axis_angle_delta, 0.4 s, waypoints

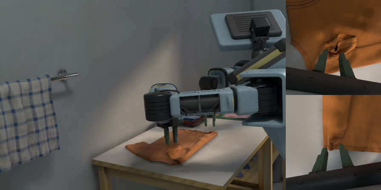R 436 -160 813, 0 0 -100, 95 30 0, 29. L 491 140 810, -1 0 -100, -47 -88 0, 28. Base. Camera -208 1328 1280, 56 -80 -18, -82 -56 -7

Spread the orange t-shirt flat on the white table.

right position: -0.5 0.2 -0.2; rotation: 0.00 0.00 1.00 4.2
left position: -0.7 -0.1 -0.2; rotation: -0.01 -0.03 1.00 3.5
